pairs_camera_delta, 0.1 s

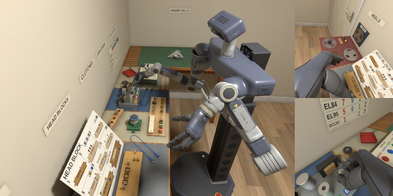R -104 -120 1642, -56 80 20, -43 -49 76, 5, tips 17 33 124, 17 61 125, 7 45 63, -10 43 56, -22 42 51. L 96 127 762, -69 35 64, 20 -75 63, 96, tips 15 12 123, 21 -106 124, 4 -106 125, -13 -107 122, -28 -104 102. Base. Camera 972, -1 -81 -59

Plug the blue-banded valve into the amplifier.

R: position x=+1 y=+12 z=+5 rotation rx=-0.3 ry=+0.5 rz=-0.7 grip=-5 thumb thumb_x=+4 thumb_y=+31 thumb_z=-14 index index_x=+5 index_y=-29 index_z=-14 middle middle_x=+0 middle_y=-1 middle_z=+0 ring ring_x=-1 ring_y=+0 ring_z=+0 little little_x=+0 little_y=+0 little_z=+0 | L: position x=+0 y=+0 z=+0 | base forward=+0 left=+0 turn_left=+0.0
